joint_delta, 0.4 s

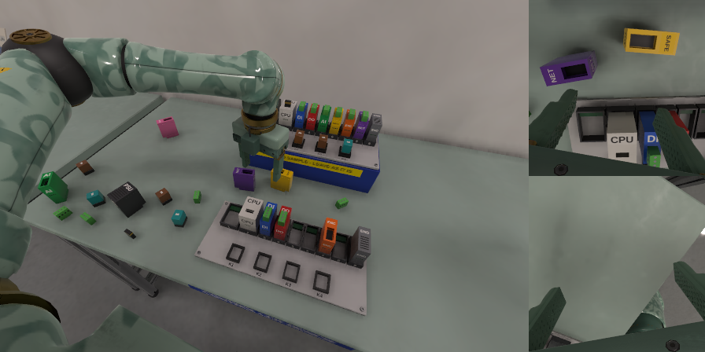R joints 124 73 -97 92 150 -136 115, 452 -469 251, 0 0 -100, -70 -71 0, 110. L joints 110 39 -103 102 127 -98 81, 494 173 121, 0 -1 -100, -20 -98 1, 78. Torso joints 295. Base. Head 22 47. Camera 158 29 481, 64 26 -73, 37 -93 0

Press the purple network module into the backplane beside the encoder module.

L491553463451476534609500 B500500500
